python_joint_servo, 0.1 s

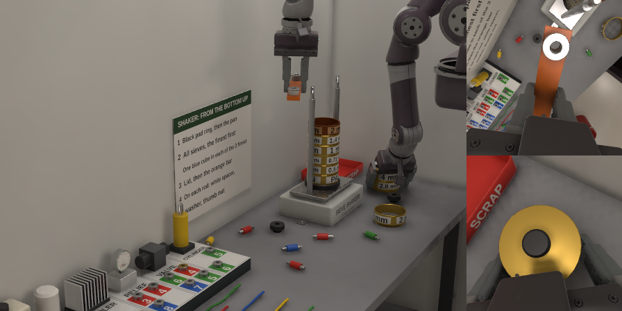R joints -18 67 67 54 59 -39 12, 365 -215 22, 37 -44 -82, -77 -64 0, 94. L joints 2 22 20 103 0 35 -67, 438 203 370, 1 0 -100, -90 -43 -1, 27. Torso joints 889. Base. Camera -358 1722 776, 51 -80 -32, -85 -53 -1
right.servo_j([-0.316, 1.173, 1.170, 0.940, 1.025, -0.677, 0.213])
right.gripper.move(0.094)
left.servo_j([0.037, 0.377, 0.350, 1.799, -0.001, 0.607, -1.166])
left.gripper.move(0.027)
torso.move(0.889)
base.move(0.000, 0.000, 0.000)

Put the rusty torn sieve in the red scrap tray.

right.servo_j([-0.324, 1.157, 1.176, 0.952, 1.030, -0.677, 0.218])
left.servo_j([0.037, 0.376, 0.349, 1.799, -0.001, 0.607, -1.166])
left.gripper.move(0.019)
